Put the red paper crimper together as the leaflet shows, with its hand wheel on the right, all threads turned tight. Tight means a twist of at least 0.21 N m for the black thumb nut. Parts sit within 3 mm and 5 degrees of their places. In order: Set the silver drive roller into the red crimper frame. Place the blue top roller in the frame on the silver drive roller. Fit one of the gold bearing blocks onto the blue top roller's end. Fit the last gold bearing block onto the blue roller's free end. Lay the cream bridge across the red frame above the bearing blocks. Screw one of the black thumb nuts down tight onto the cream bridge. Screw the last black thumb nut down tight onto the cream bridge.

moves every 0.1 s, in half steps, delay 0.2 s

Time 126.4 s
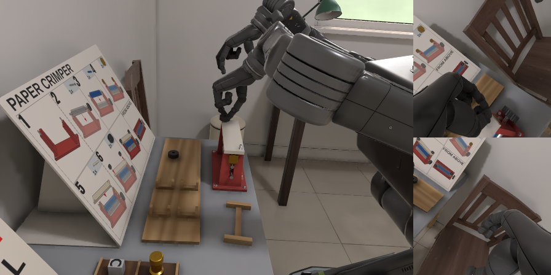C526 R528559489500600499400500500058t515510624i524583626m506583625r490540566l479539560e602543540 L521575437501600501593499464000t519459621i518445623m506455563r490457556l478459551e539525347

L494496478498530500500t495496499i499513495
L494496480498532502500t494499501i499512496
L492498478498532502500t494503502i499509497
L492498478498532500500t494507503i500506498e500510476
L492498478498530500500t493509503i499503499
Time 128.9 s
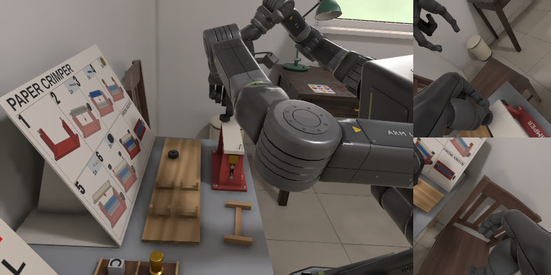C526 R528558488500600499400500500058t515510624i524583626m506583625r490540566l479539560e601543540 L521575436500600500480500402000t524444616i515439626m507457574r490459565l478461559e536546341

Lt482543509l501500500
Lt481547508
L486498480498498502500t480551507
L498498494500500500500
L496500494t481549506
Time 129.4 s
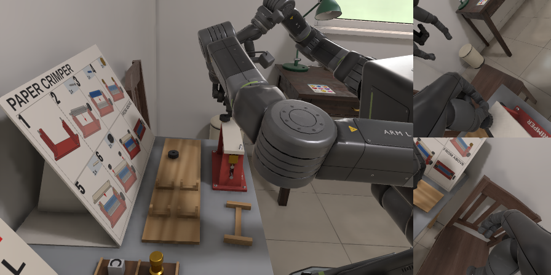C526 R528558488500600499400500500058t515510624i524583626m506583625r490540566l479539560e601542540 L522575437500600500470500405000t520448618i515439626m507457575r490459566l479461559e535547344

hold
hold
Lt486543503
L498500496500500500500
Lt487543503
hold
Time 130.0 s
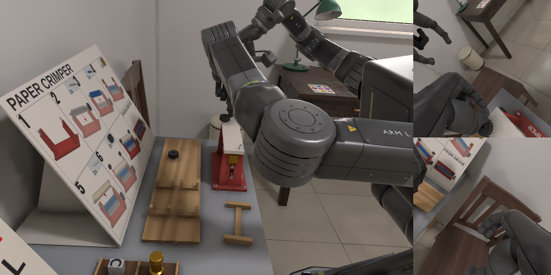C526 R528558488500600499400500500058t515510624i524583626m506583625r490540566l479539560e601542540 L524574439501600501468501405000t515456621i515440626m507457575r490459566l479461559e535548345

L488502486t491537501
hold
Lt492542500i499495500
Lt494547499i500490500
Lt495547499i500489500
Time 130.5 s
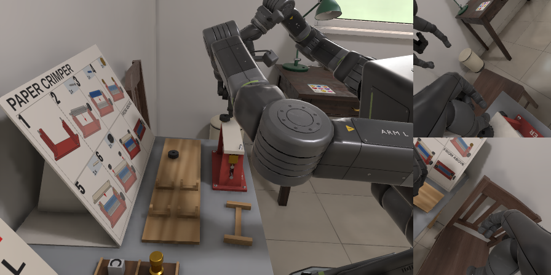C526 R528558488500600499400500500058t515510624i524583626m506583625r490540566l479539560e601543540 L525574440501600502467502406000t513463623i515440626m507457575r490459566l479461559e535548346

Lt496546499i500492500
Lt497545499
hold
Lt498544499
Lt499543500
Lt499542500
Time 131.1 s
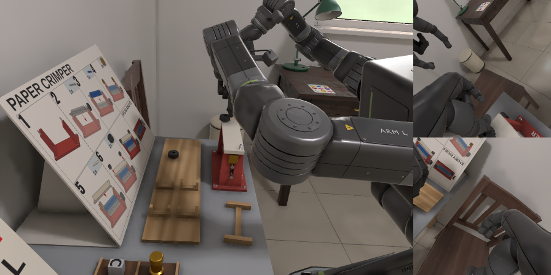C526 R528558488500600499400500500058t515510624i524583626m506583625r490540566l479539560e601542540 L525574441501600502467502406010t514467623i515428626m507456575r490459566l479461559e535548346

Lt500541500
Lt501540500
L488502478t501539500
L482480470494494500500t501539501
L474456462494492500500t501538501
L472450462496480502500t499536501
L488474480500470500500t497506500
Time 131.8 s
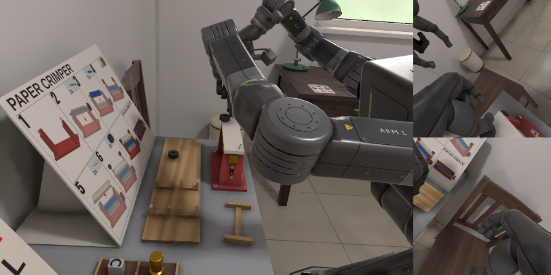C526 R528559488500600499400500500058t515510624i524583626m506583625r490540566l479539560e601542540 L524572439501600501468501405014t521471623i515428626m507456575r490459566l479461559e535547346

L500488498498460500500t498483501e504476480
L504494502498458500500t498480501e506472476
L500494496498460500500t499486500
L498496492500460500500
L496494490500460500500
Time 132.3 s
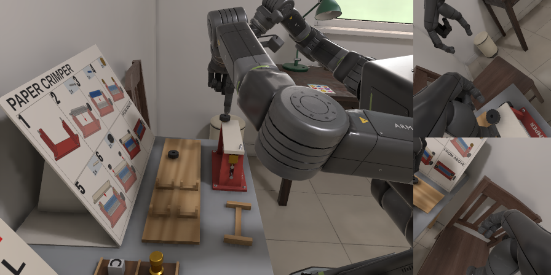C526 R528558488500600499400500500058t515510624i524583626m506583625r490540566l479539560e602543540 L520567435501600499495499400026t516483625i515428626m507457575r490459566l479461559e536541340

L498496492500460500500
L498496494500460500500
L498496494500460500500
L498496494500460500500
L498496492500458500500
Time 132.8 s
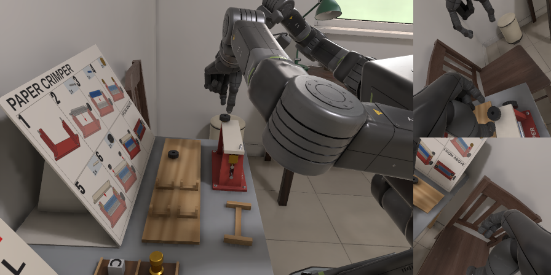C526 R528558488500600499400500500058t515510624i524583626m506583625r490540566l479539560e602543540 L519567434501600499528499404023t515479625i515428626m507457575r490459566l479461559e538536336

L498498492500458500500e508468500
L498496492500458500500
L498498492498460500500
L498498494498460500500
L498498494500460500500
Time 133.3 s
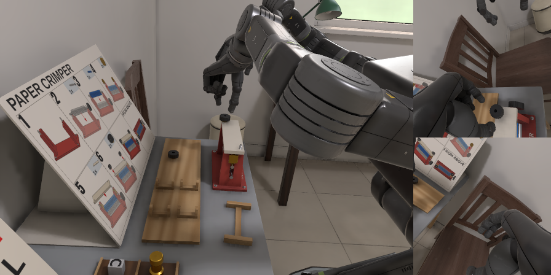C526 R528558488500600499400500500058t515510624i524583626m506583625r490540566l479539560e602543540 L518566433502600500559499419023t515479625i515428626m507457575r490459566l479461559e539529335

L498498494500460500500
L498498492500460500500
L498500494498460500500
L498500494498458500500e504474526
L498502496500460500500
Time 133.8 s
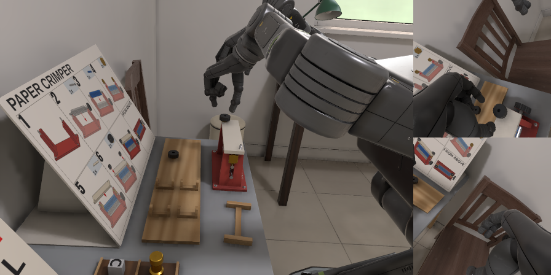C526 R528558488500600499400500500058t515510624i524583626m506583625r490540566l479539560e602543540 L517566431502600500582498443023t515479625i515428626m507457575r490459566l479461559e541524337

L498514492500466500500
L496530490500474500500
L498542492500484500500
L500544496
L502530498
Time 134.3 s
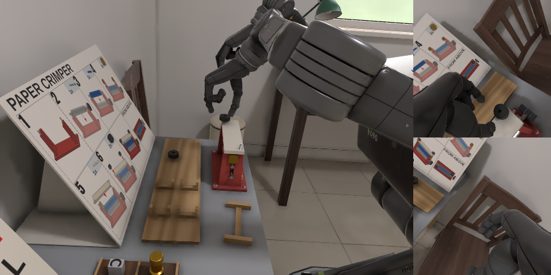C526 R528558488500600499400500500058t515510624i524583626m506583625r490540566l479539560e602543540 L516570430503600500595498468023t515479625i515428626m507457575r490459566l479461559e541521342

hold
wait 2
Lt500499500
L508498506t500495500i500506500e502492510
L520496522t500489500i500511500
L526494530t500496499i500504499
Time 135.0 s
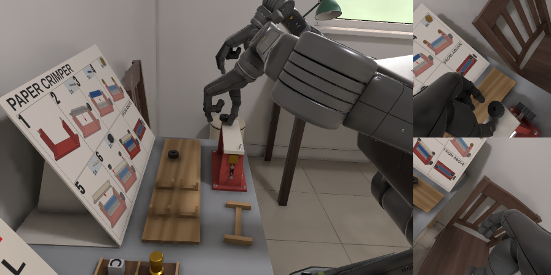C526 R528558488500600499400500500058t515510624i524583626m506583625r490540566l479539560e602543540 L516576430503600500595497470022t515479625i515428626m507457575r490459566l479461559e540524342

L520496520t501486497i502513497m500500498r500500498l500500499
L508496506500500500500t503477492i503520492m500500497r500500497l500500497
Lt504471489i505529488l501500497
L502496502500508500500m500500497r500500497
L502496502500520500500m500500497r500500497l501499498
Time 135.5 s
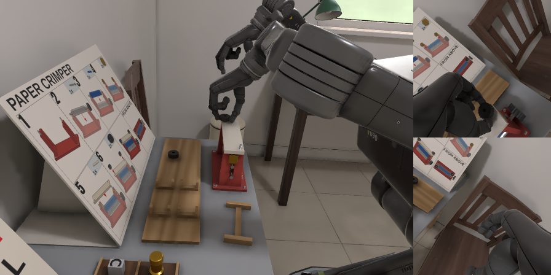C526 R528558488500600499400500500058t515510624i524583626m506583625r490540566l479539560e602543540 L519575434503600499595497470011t514471624i515435625m507456573r490459564l479461558e540522347

L504496502502530500500i505528488m500500497l500500498
L504496502502536500500m500500497r500500497l500500498
L504496502502538500500m500500497l500500498
L504496504500538500500
L504496502502534500500t500472490m500500497r500499497l500499498
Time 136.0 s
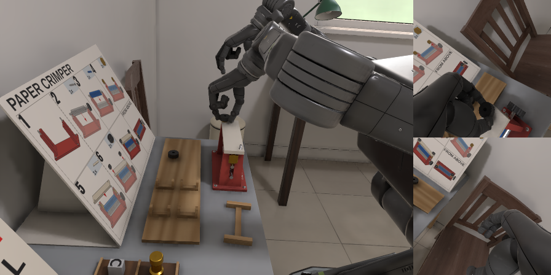C526 R528558487500600500400500500058t515510624i524583626m506583625r490540566l479539560e602543540 L519575434503600499590497456010t516471624i517435625m507456569r490459560l479461555e540524343

L504496502502526500500e500506484
L504496500502518500500t499472489m500500497
L504496500500514500500m500499498r500499499l500499499
L504498500500514500500
L504498502500514500500
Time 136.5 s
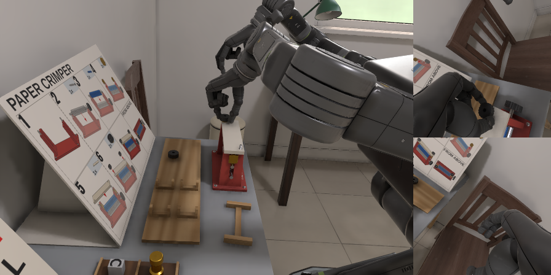C526 R528558488500600499400500500058t515510624i524583626m506583625r490540566l479539560e602543540 L519575434502600498577497436010t518471624i517435625m507456565r490459557l478460552e539527339

L504496500502514500500t496472489r499499499l500499499
L504496502502514500500
L504498502502516500500
L502498498500498500500
hold
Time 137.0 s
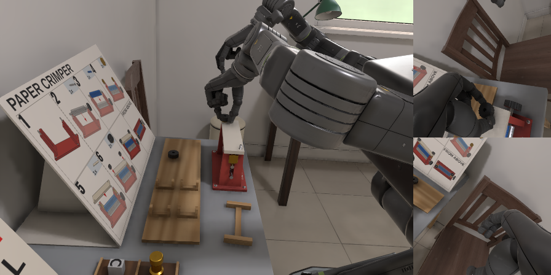C526 R528558488500600500400500500058t515510624i524583626m506583625r490540566l479539560e602543540 L519575434502600498571498429011t519471624i517435625m507455563r490457556l478458551e539528338

hold
hold
Lt494472489i503529488
Lt496482494i501520493
Lt499496499i500505499
Lt500501500i501499500
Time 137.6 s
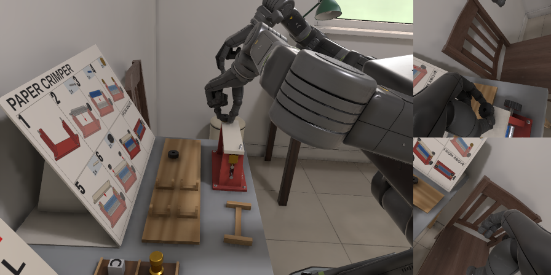C526 R528558488500600500400500500058t515510624i524583626m506583625r490540566l479539560e602543540 L519575434502600498572497431011t519471624i517435625m507455563r490457556l478458551e539528338

Lt500501500i501499500
L500490498t499502500i501498500
L494470496t499502500i501498500
L484456492500496500500t498508500i501493500m500501503r500501502l500501501
L466470486500482502500t497510499i499492500m500501506r501503503l501503503
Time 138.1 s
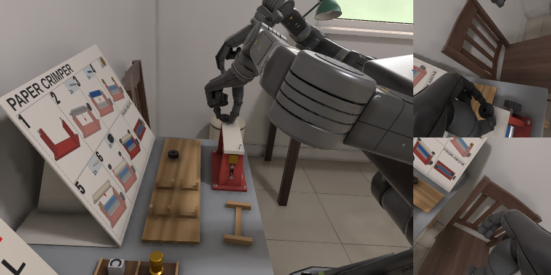C526 R528558488500600499400500500058t515510624i524583626m506583625r490540566l479539560e602543540 L519575434502600498572497430015t520473624i516433625m507455563r490457556l478458551e539528338

L450500480500468502500t497507500i498495500m500502507r500502506l500501504
L438520478500462502500t497502500m499500506r500501504l501501506e498502510
L432524476500462502500i499500500m499500505r500500503l501501505e498502512
L430524476500462502500r500500502l501501504
L432524476500462502500m500500502r500500502
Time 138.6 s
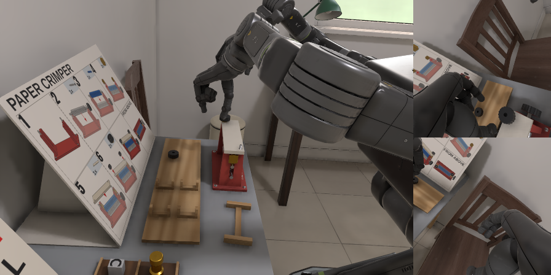C526 R528558488500600500400500500058t515510624i524583626m506583625r490540566l479539560e602543540 L509572431502600498582498443027t516483624i515425625m507457570r490460561l478460555e540526339

L434526476500460504500r500500502l500500502
L440526478500464504500r500500502
L448534482500470502500r500500502
L460540486502478502500r500500502
L478546490e494520510
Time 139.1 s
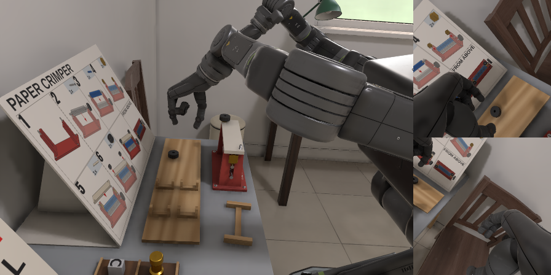C526 R528558488500600500400500500058t515510624i524583626m506583625r490540566l479539560e602542540 L493578426500600499596499472026t515482624i515425625m506457574r490460564l478461559e538529343

L492538494
L500522496
L502508498
hold
hold
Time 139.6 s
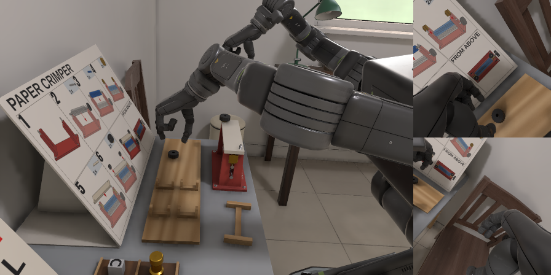C526 R528558488500600500400500500058t515510624i524583626m506583625r490540566l479539560e602542540 L487588424500600499598500481026t515482624i515425625m506457574r490460566l478461560e537533344

L502514500500498500500
L504530502500496500500
L504540502
L504538500502498500500
L504534498
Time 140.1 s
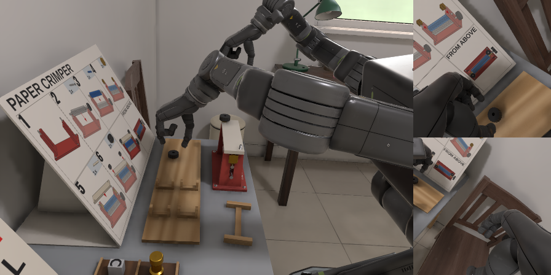C526 R528558488500600499400500500058t515510624i524583626m506583625r490540566l479539560e602542540 L487592425500600499598500482026t515482624i515425625m506457574r490460566l478461560e537535345

L502526498
L502516498
hold
hold
hold
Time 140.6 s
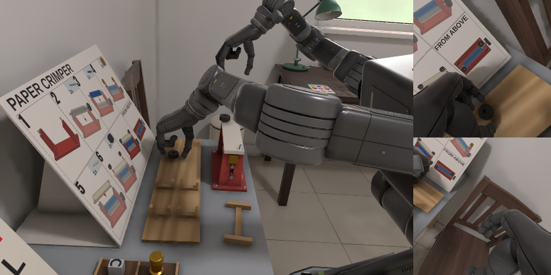C526 R528558488500600499400500500058t515510624i524583626m506583625r490540566l479539560e602542540 L487599425500600500599500483026t515482624i515425625m506457574r490460566l478461560e536539345

Lt500497500i500503500
Lt500491500i500508500
Lt500488500i500512500
Lt500488500i500511500
Lt500497499i500504499l500500499
Lt501493497i501508497m500500498r500500498l501500498
Lt501487496i502513496m500500497r500500497l501500497
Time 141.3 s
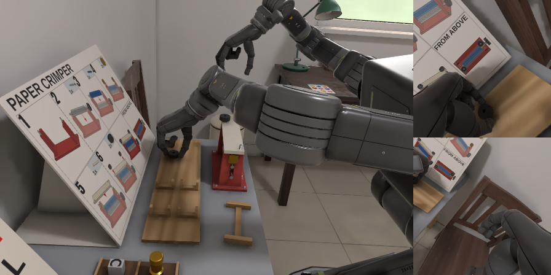C526 R528558488500600499400500500058t515510624i524583626m506583625r490540566l479539560e602542540 L487599425500600500599500483013t515473625i515434626m506457574r490460566l478461560e536539345

Lm500500497
L502492498t501486497i502512497m500500497r500500497l501500497
L504464496i502513496m500500497r500500497e502480502
L508432494m500500497l501500498e506460498
L522406484m500500497r500500497l500500498e512444484
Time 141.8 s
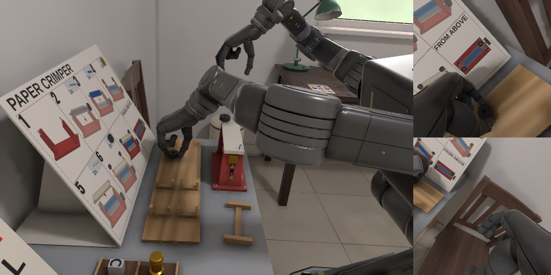C526 R528558488500600499400500500058t515510624i524583626m506583625r490540566l479539560e602542540 L487599425500600500599500483011t515472624i515435625m506457570r490460563l479461557e536539345

L540402474500498500500
L552416464500486500500m500500497r500499497l500500498
L562438460500472500500
L574458452498462498500
L586466444498460498500m500499498r500499498l500499499e518460472
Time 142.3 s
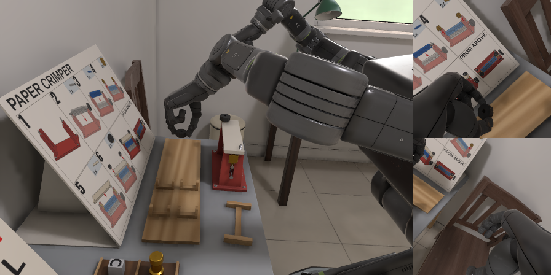C526 R528558488500600499400500500058t515510624i524583626m506583625r490540566l479539560e602542540 L493580421500600500599500486011t515472624i515435625m506457566r490460559l479461553e539528340

L594472436500460500500e522460468
L598474434500462500500e524460466
L596476434500462500500t502486496m500499499r499499499l500499499
L588478442498466498500
L564492458498474498500e516474488
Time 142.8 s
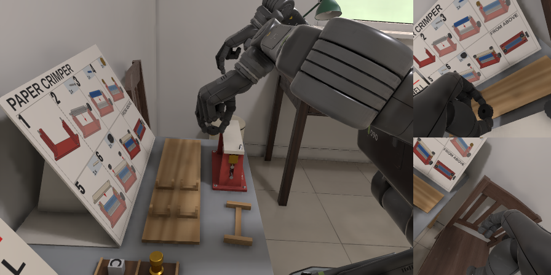C526 R528558488500600499400500500058t515510624i524583626m506583625r490540566l479539560e602543540 L513572407499600500599501517012t515472624i515435625m506456563r490459557l479460552e544518332

L538506474498486498500e510482496
L516512488500494498500e504492500
hold
hold
hold
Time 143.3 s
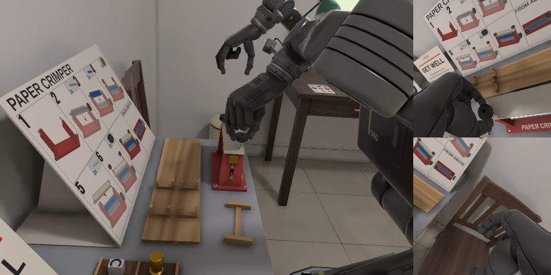C526 R528558488500600499400500500058t515510624i524583626m506583625r490540566l479539560e602542540 L526571398500600500594500534012t515472624i515435625m506455563r490458556l478459551e547513328

hold
L502498500498500500500
L500500500
L500504500498500498500
L500508498
L502512498
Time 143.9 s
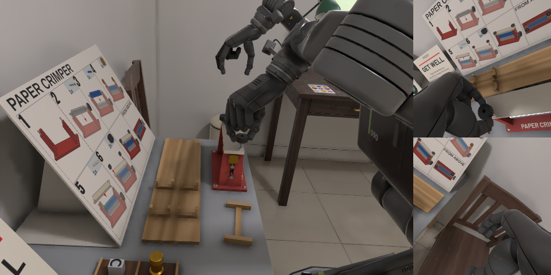C526 R528558488500600499400500500058t515510624i524583626m506583625r490540566l479539560e602542540 L526571399500600499594500535012t515472624i515435625m506455563r490458556l478459551e547513329

L502512498
hold
hold
hold
L502498498500538500500
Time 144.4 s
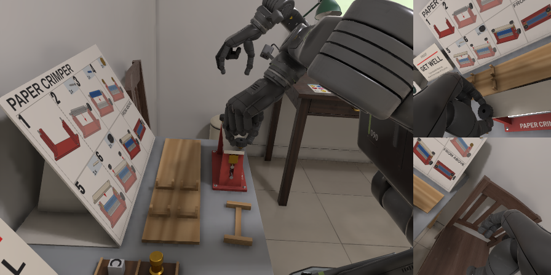C526 R528558488500600499400500500058t515510624i524583626m506583625r490540566l479539560e602542540 L526574399501600499594499535012t515472624i515435625m506455563r490458556l478459551e546514330

L502498498500578500500
L502498498500602500500e520534408
L502498498502604500500
L502498498502606500500
L502498498502600502500e524554424
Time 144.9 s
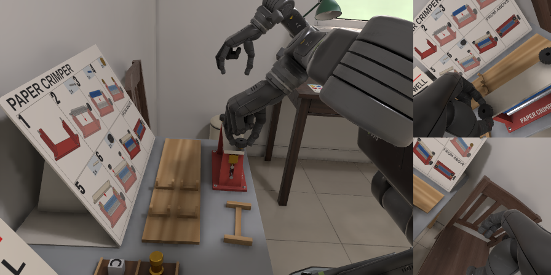C526 R528558488500600499400500500058t515510624i524583626m506583625r490540566l479539560e602542540 L526574399501600498600499495012t516472624i515435625m506455563r490458556l478459551e548518319

L502496498502568502500
L502496500500530502500
hold
hold
hold
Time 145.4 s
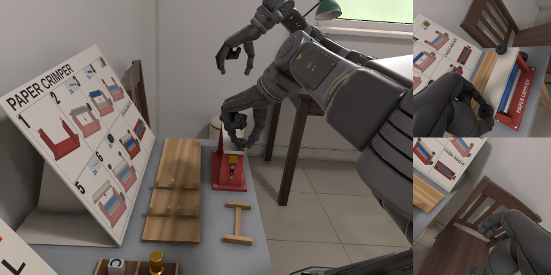C526 R528558488500600500400500500058t515510624i524583626m506583625r490540566l479539560e602543540 L526574399499600499577500436012t516472624i515435625m506455563r490458556l478459551e552527304

Lt500493498i501506498
L506498500t501500500i500501500
L530496504500494500500t500501500i500499500
L548496510500490500500t500501500i500498500
L518496524500488500500t500503500
L466498526500486500500t500504500i501501499e480490538
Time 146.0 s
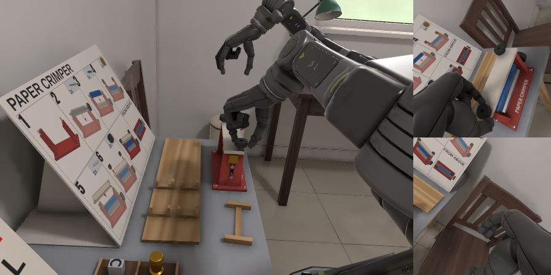C526 R528558488500600499400500500058t515510624i524583626m506583625r490540566l479539560e602543540 L529574399499600498578500438016t516473624i514430626m506455563r490458556l478459551e552527305

L432498494500486500500m500501503r500501502l500501502
L442498452500486500500t499502500i500498500m500502507r500501503l500501503
L492498432500486500500m500502507r500501503
L540498446500486502500t490492499m500500505
L568500502502488500500t495493499m500500502r500500502l501500502
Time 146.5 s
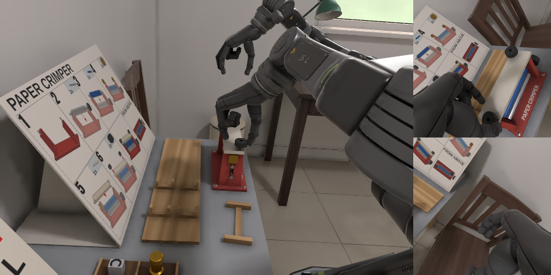C526 R528558488500600499400500500058t515510624i524583626m506583625r490540566l479539560e602542540 L522573398500600498585499447028t523486625i515430625m506456567r490459558l478460553e551525308

L556498552500488502500t499498500m500500502e476466556
L508500566500488500500m500500502r500500502e466470576
L462500544498488500500t501501500i503511499m500500502r500500502l500500502
L436496486500486500500i501505500m500500502r500500502
L452500438502486500500i500501500r500500502
